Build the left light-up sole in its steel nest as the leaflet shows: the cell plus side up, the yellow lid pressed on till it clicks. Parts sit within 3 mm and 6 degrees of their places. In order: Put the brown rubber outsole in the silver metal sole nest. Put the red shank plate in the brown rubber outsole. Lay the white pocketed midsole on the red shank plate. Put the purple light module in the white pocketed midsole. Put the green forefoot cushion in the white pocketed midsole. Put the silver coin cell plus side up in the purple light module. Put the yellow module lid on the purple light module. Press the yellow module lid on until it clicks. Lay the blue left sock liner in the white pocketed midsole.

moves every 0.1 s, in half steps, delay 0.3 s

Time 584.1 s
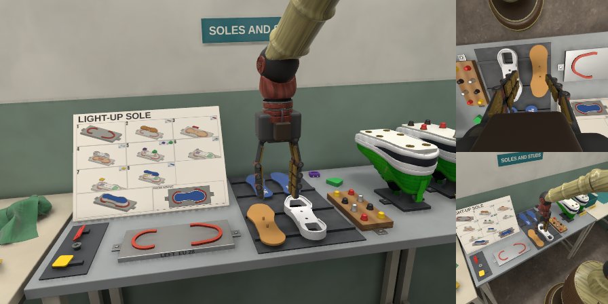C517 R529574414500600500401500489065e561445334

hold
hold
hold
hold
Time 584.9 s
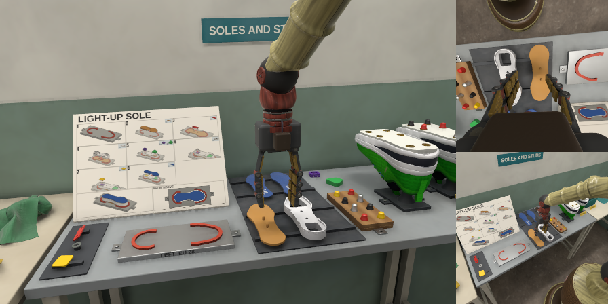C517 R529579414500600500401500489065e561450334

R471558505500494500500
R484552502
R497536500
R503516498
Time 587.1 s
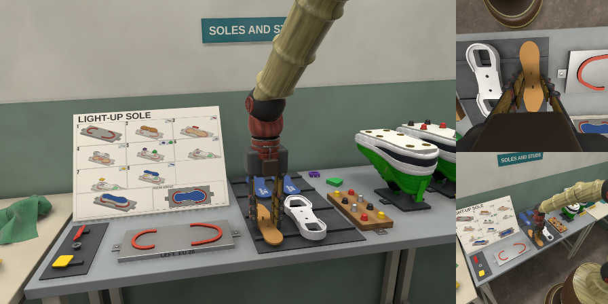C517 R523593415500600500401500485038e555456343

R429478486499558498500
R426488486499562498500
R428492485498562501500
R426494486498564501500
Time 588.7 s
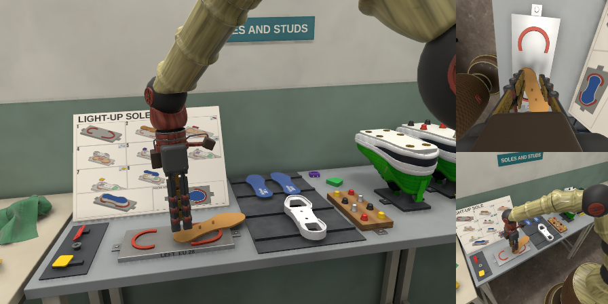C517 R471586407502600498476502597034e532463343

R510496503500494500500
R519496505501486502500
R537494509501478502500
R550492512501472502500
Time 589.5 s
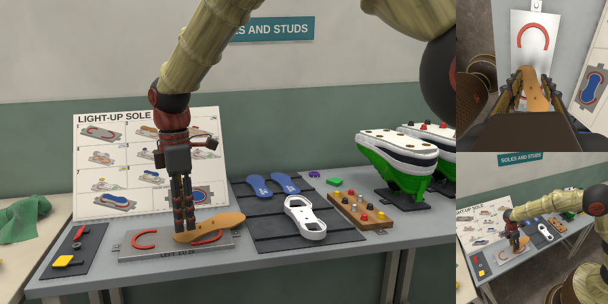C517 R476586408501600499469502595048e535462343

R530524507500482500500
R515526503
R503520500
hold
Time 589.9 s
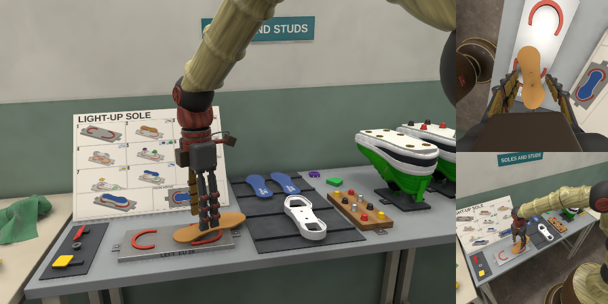C517 R486587411499600500448500585064e540460342

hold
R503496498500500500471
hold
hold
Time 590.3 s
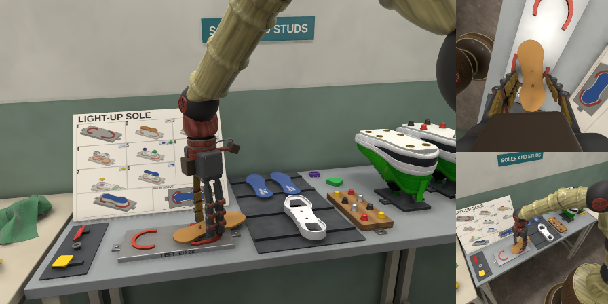C517 R487591412500600500445500584064e540461344

hold
hold
hold
hold
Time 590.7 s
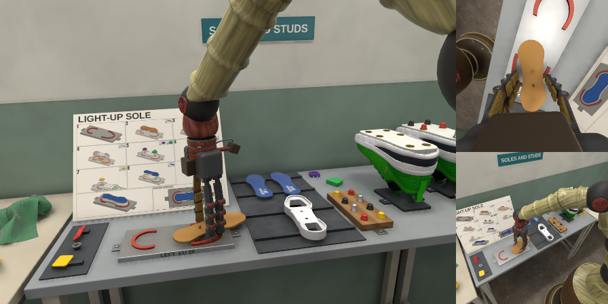C517 R488591411500600500445500584059e540461344

hold
hold
hold
R495484496501506502500
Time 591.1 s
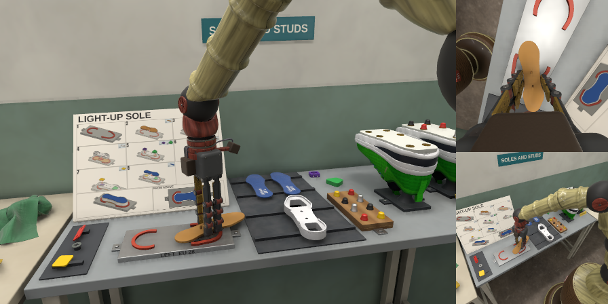C517 R488591411500600500445500584039e540461344

R485476494500512500497
R470478490500522500500
R459490486500530500500
R452496484498536501500
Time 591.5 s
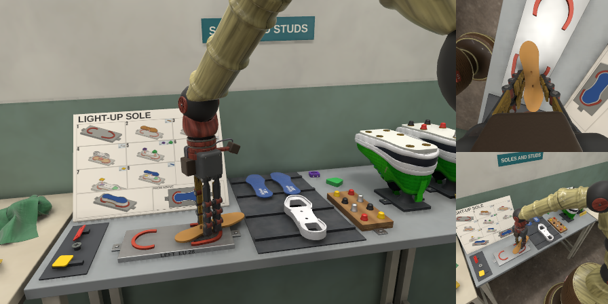C517 R487591411500600500446500584038e540461344

R451496482498536501500
R452496484498536501500
R455498484498534501500
R466498488498526501500
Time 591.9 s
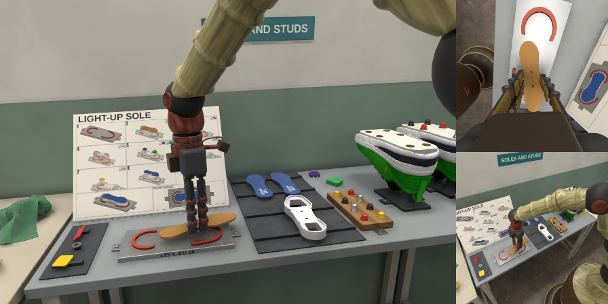C517 R479588409500600500463500593038e536461343

R478498491498518501500
R492496496
hold
hold
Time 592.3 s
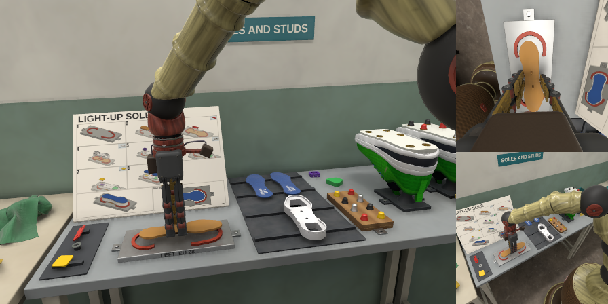C517 R470589406500600498486502599038e532463343

R502496499
hold
hold
R502494499
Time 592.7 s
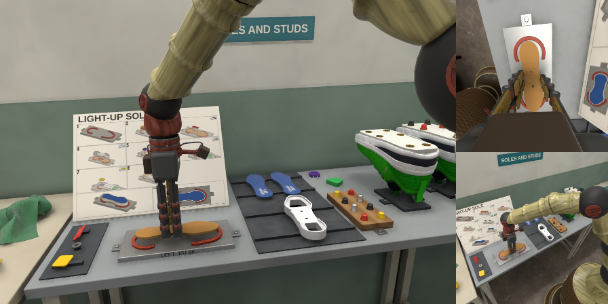C517 R468589406499600498489502599038e531464343

hold
hold
hold
R502506499502502499500
R502514499504502499500
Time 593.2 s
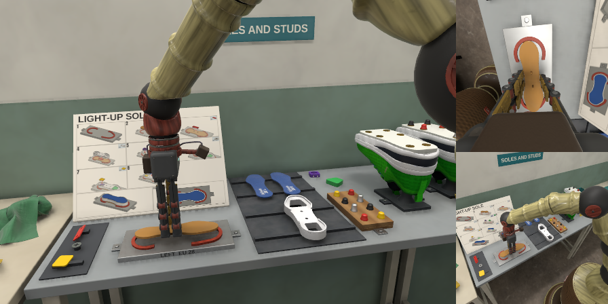C517 R468588406499600498489502599038e531464343

R502518499
R502514499
hold
hold
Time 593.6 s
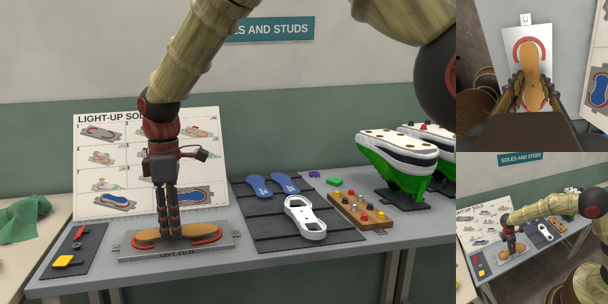C517 R468591405500600500490500600038e530464343

hold
R504498499500500500522
hold
hold
R502496499
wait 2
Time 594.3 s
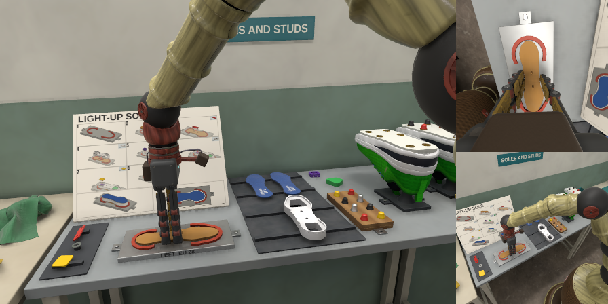C517 R468593405500600500490500600038e530465344

hold
hold
R502486499
R500464500502500503500
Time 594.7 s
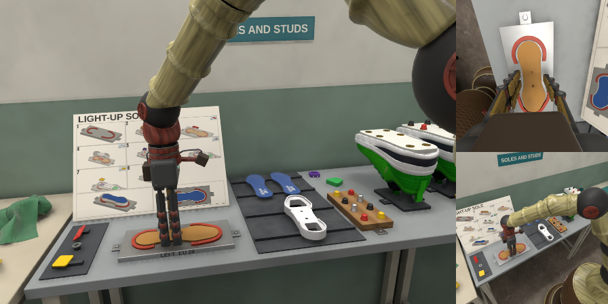C517 R468593405500600500490500600058e530465344

R490450503507500510507
R478452504515500519500
R466468505521498524500
R461480505523498527500
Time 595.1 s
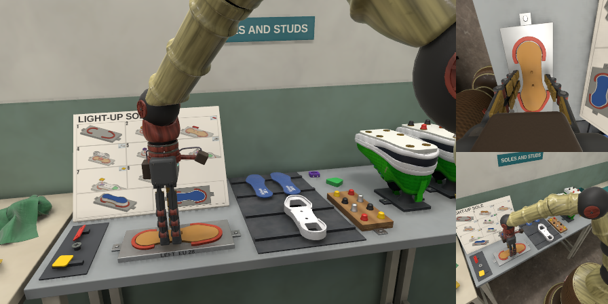C517 R468590406499600500490500600060e531464343

R455486507525498529500
R452486509525498529500
R442484509525498529500
R427484510525498529500
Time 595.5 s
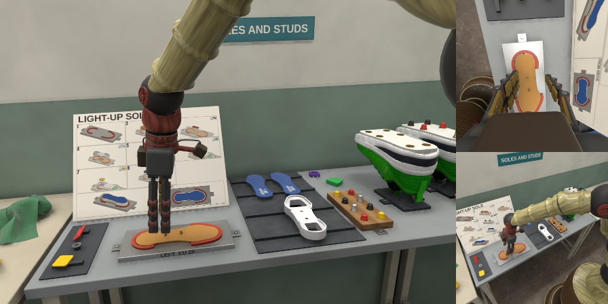C517 R461583407484598513491485598066e535459336

R414488513520498523500
R402494514512496513500
R398498515501496502500
R401504512490496487500
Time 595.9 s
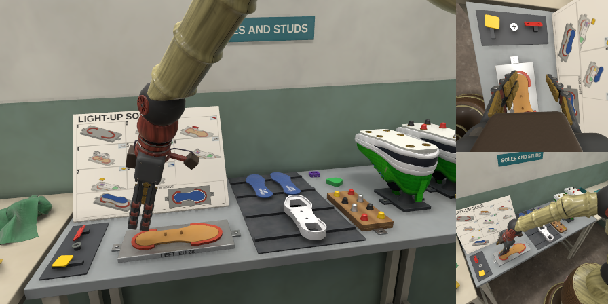C517 R447581409464588531495465594067e535459332

R416506511483496478500
R430508508479498473500
R445508507478498471500
R454506505478498471500
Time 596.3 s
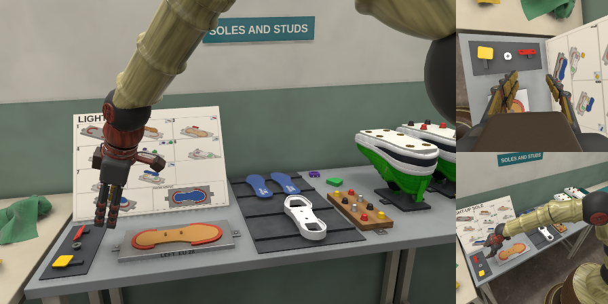C517 R429581412464588530492465593067e525465337

R462508503478498474500
R467508503479500476500
R474506502481500479500
R483504501487500482500
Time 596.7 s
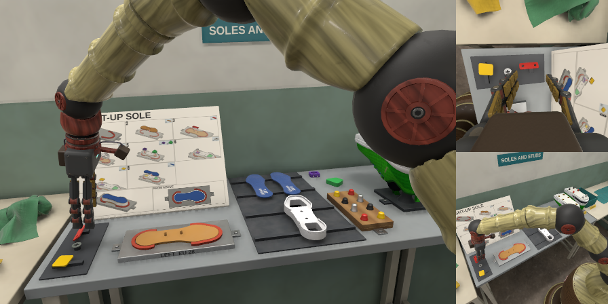C517 R416583414483597515485482597067e508480346

R493502500493500490500
R500498500498500497500
hold
hold
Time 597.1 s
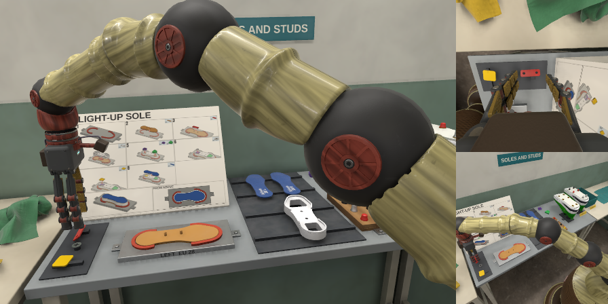C517 R410585415499600502483498599067e496498353

R503498498
R503502498
R502518493
R504534492
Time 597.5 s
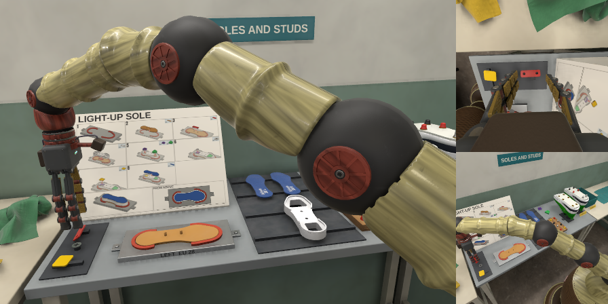C517 R409585415500600500483500599067e495501354

R504540492
R502532496500498500500
R503516498
hold
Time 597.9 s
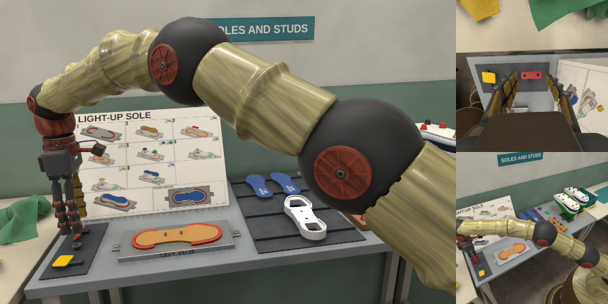C517 R409589414500600500483500599067e494502354

hold
R503494498500500500485
hold
hold
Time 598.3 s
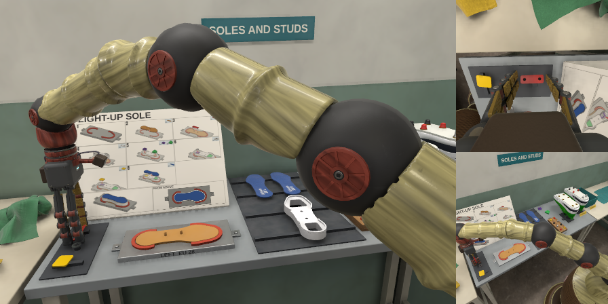C517 R409594414500600500482500598067e494503354

hold
hold
hold
hold
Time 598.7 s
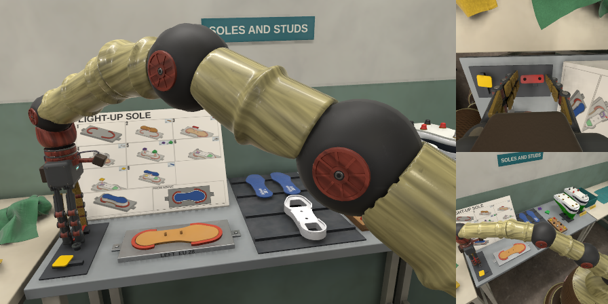C517 R409594413501600500482500598062e494503354

R503496500500500500496
hold
hold
hold
hold
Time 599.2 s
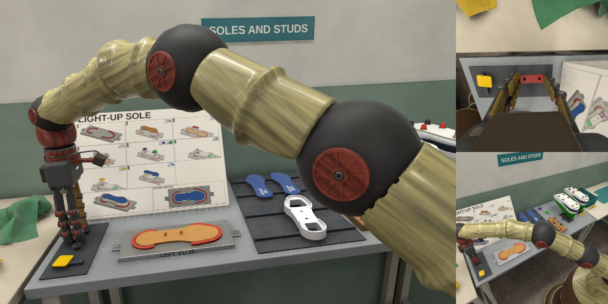C517 R409594414501600500482500598056e494503354

hold
hold
hold
R506496498
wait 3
R511492504
R517486509
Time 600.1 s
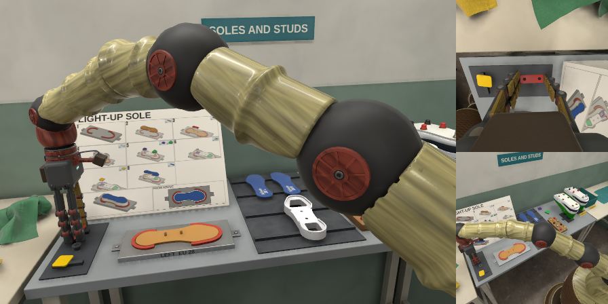C517 R409594414501600500482500598056e494503354

R520486510
R516490508
R510498503
R506506501
R504510499500500500500
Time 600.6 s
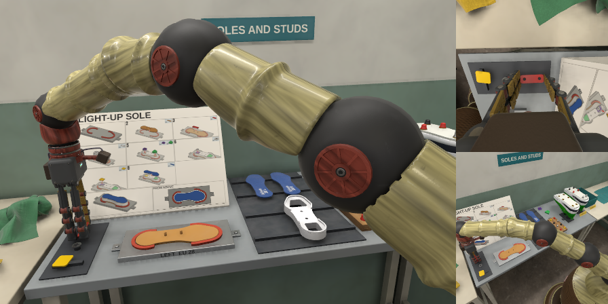C517 R411592415501600500482500598056e495501355

R504514499
hold
hold
hold
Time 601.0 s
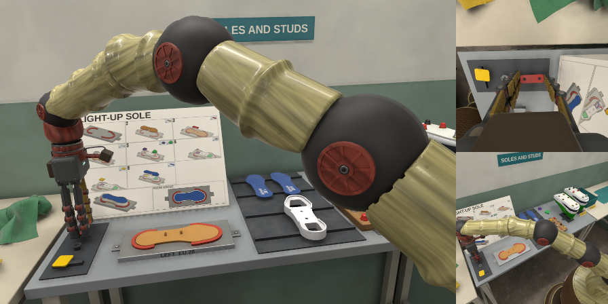C517 R412592416500600500482500598056e496501355

hold
R505480496500502500500
R512460496500508500500
R534450492501526502500
R562460488501546502500
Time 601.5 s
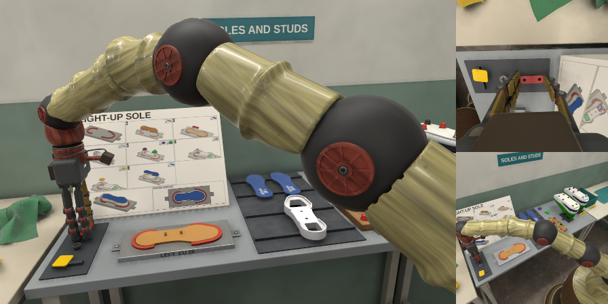C517 R412594416500600500483500598056e495502355

R578472486500558500500
R579480488497562500500
R579490488497562500500
R579492488500562500500
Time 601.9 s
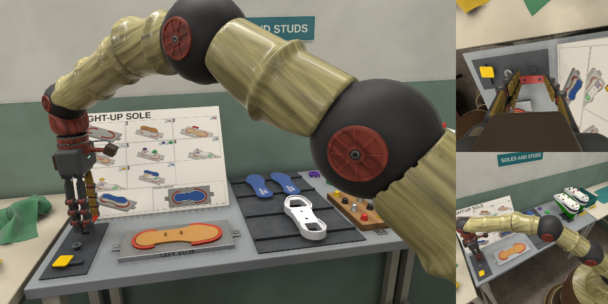C517 R418587415500600501500499600055e501492353

R579490485500562500500
R579488485499564498500
R580492487499564498500
R580498487499562498500
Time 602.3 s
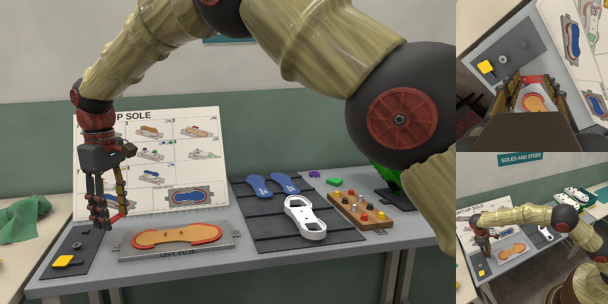C517 R434585412499600500542500591055e511480349

R579500488500562500500
R579500488500562500500
R576500487499560498500
R570502490499554498500
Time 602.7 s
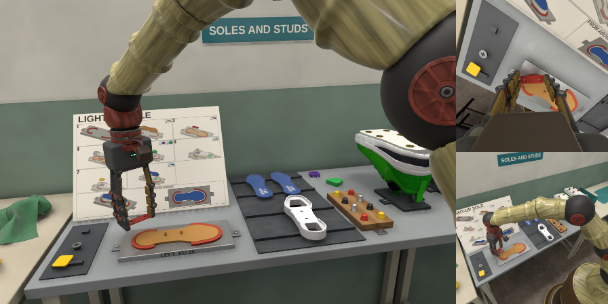C517 R450584409499600500577501563055e521471346

R551510491499540498500
R532516493500524500500
R515512496500510500500
hold
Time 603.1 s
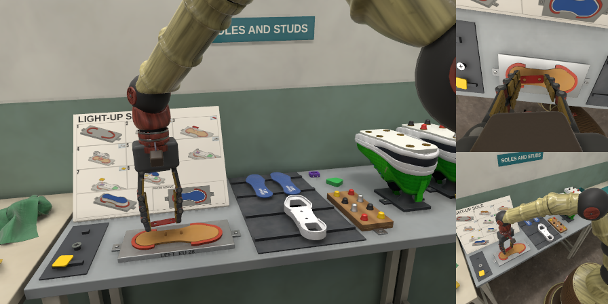C517 R466586407499600500597501523055e531464342

hold
hold
hold
R502504499
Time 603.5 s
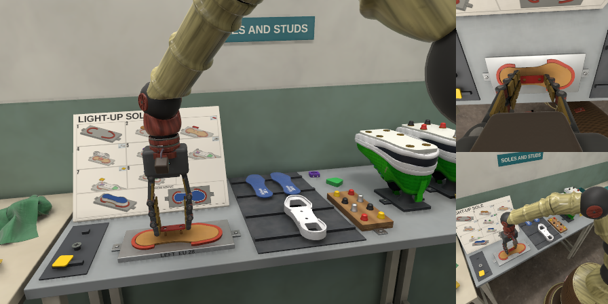C517 R468588406499600500599501515055e532464342

R500510500
R500514500
R502512499
hold
hold
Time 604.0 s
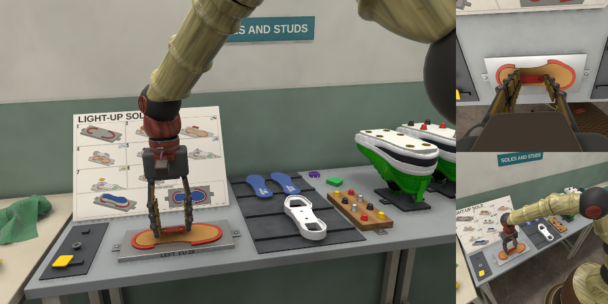C517 R468590406499600500599501516055e531464343

hold
R502498499500500500510
R502498499500500500507
hold
hold
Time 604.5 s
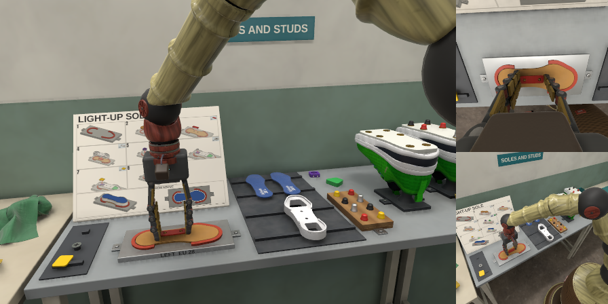C517 R468591406499600500599501516055e530465343

hold
R503496500
hold
hold
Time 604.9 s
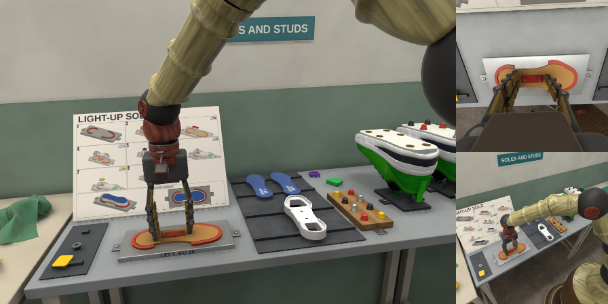C517 R468591406500600500599500516065e530465343

hold
R504474499
R513452500501500502503
R542444506506502501500
R576454510510502500500
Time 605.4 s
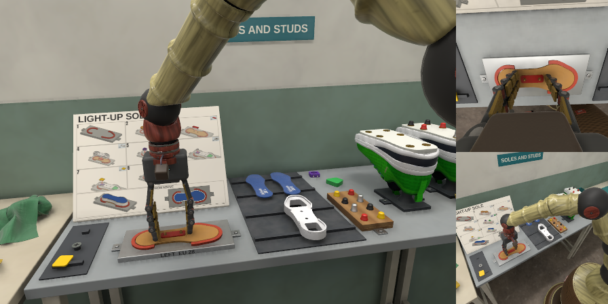C517 R468591406500600500599500516063e530465343

R599466515513502500500
R606474517514502502500
R611482516514502502500e557466472
R611486516516502501500
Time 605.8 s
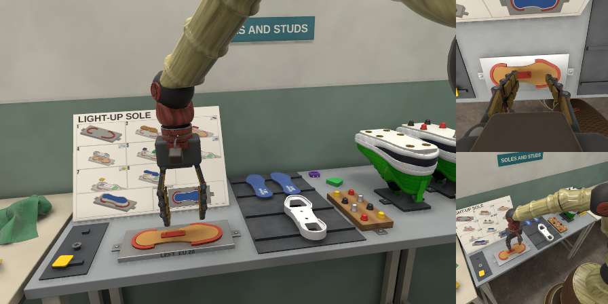C517 R478582407499600505599500515066e537460339

R611490516516502501500
R609494515516502501500
R611496516516502501500
R611498516516502501500
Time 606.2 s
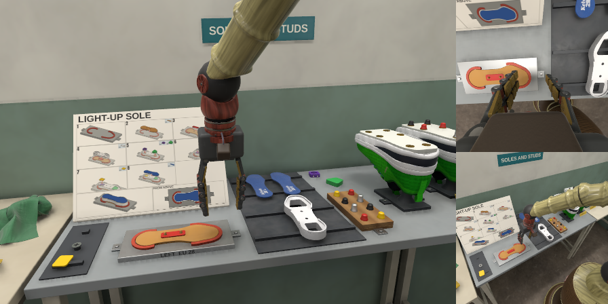C517 R500579411497599515599501513066e551452331

R611502516516502501500
R611506516516502501500
R605510516514502499500
R597510515514502499500
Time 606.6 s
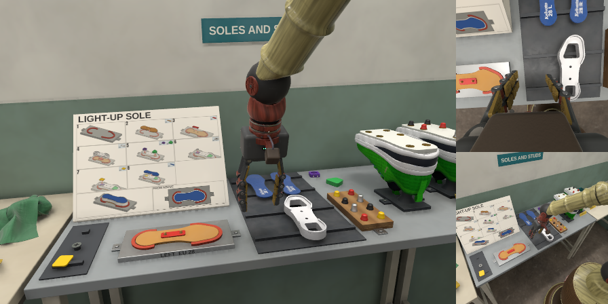C517 R522579414496597525599501512066e561449324

R577510512512502499500
R554506509507502500500
R528502504504500499500
hold
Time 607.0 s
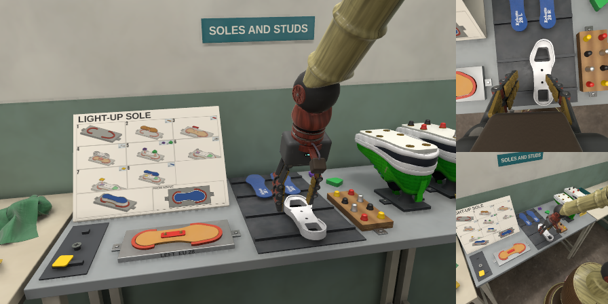C517 R542581417495594535599501511066e568447319

R503498498
hold
hold
hold
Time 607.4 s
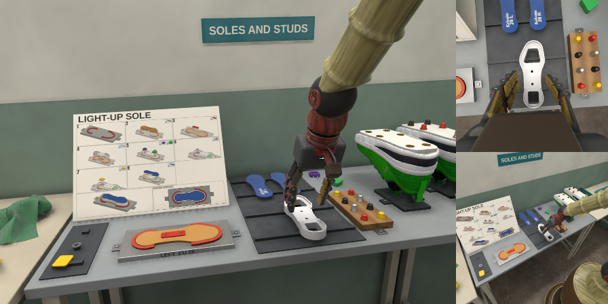C517 R547582417495593537599500511066e570447318

hold
R500498500
hold
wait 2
R502518499
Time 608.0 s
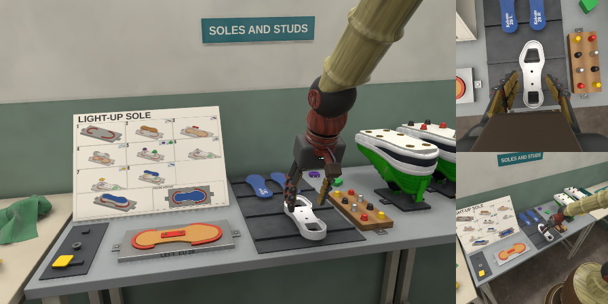C517 R547582418496593537599500511066e570447318

R503538498
R503546498
R502532499
R500516497
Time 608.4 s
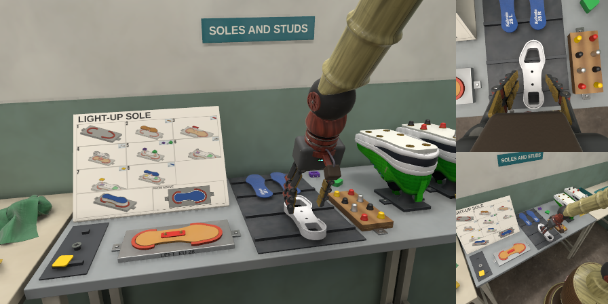C517 R547585417496593537599500511066e570448319

hold
R502496499
R502498499501500502478
hold
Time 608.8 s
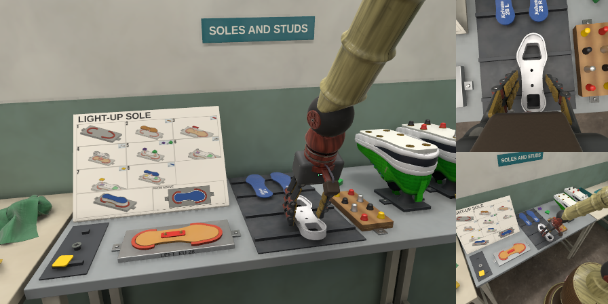C517 R547591418496593537599500511066e568450324

hold
hold
hold
hold
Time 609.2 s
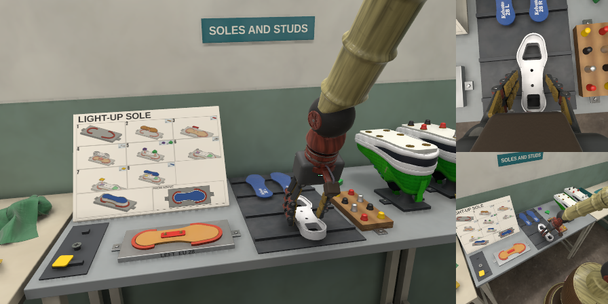C517 R547591418495592538599501511065e568450324

hold
hold
R502496499500500500494
hold
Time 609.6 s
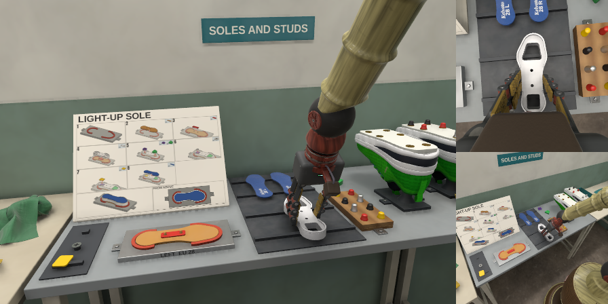C517 R547591418495592538599500511049e568450324

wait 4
R499474498500502500500
R492452496500506500500
R462448493496522501500
R430464488490538503500
R403480485490550503500
R391488482491556504500
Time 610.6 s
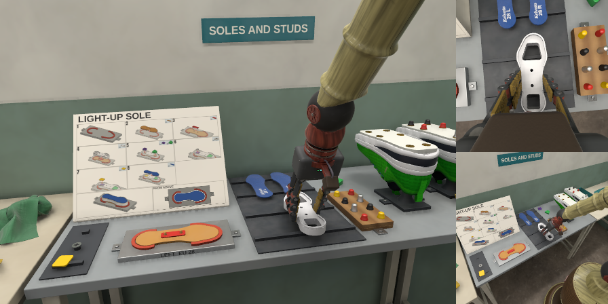C517 R546587418496592538600500509049e569449321

R389492479491560504500
R390492481492560503500
R390496481494562502500
R390498481496562501500
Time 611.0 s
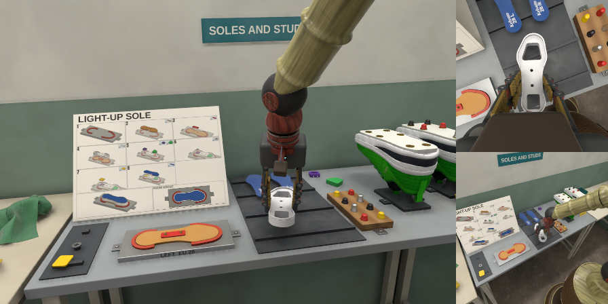C517 R529582415506595532597501477049e562450322

R391498480498562501500
R391500480502560499500
R391502480502560496500
R391504482504560495500
